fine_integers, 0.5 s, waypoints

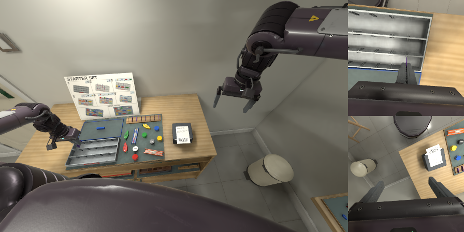R 496 -127 1188, 0 0 -100, 0 100 0, 110. L 281 626 910, 0 0 -100, -34 94 0, 1. Base. Camera 127 21 1553, 59 14 -80, 23 -97 0
49581,-12706,118759,-1,-31395,16,11000,28145,62629,91015,5379,-30941,-7,124,0,0,0

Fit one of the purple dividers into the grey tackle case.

49564,-12705,118777,-2,-31392,12,11000,28135,62696,90591,5394,-30938,-22,0,-4,3,-2
